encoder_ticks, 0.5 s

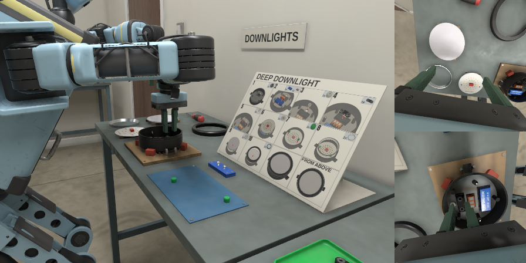R joints 124 25 -96 113 -89 84 -10, 427 -61 77, 0 1 -100, -99 -14 0, 22. L joints 146 53 -105 113 -73 90 -123, 465 257 188, 0 0 -100, 0 -100 0, 110. Torso joints 365. Base. Camera 142 -955 335, 38 88 -28, 92 -39 1
3458,2337,955,3339,1040,3005,1931,22,3714,2651,852,3329,1215,3071,654,110,365,0,0,2048

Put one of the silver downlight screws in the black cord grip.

3456,2494,984,3342,1052,3041,1246,22,3714,2651,852,3329,1215,3071,654,110,365,0,0,2048
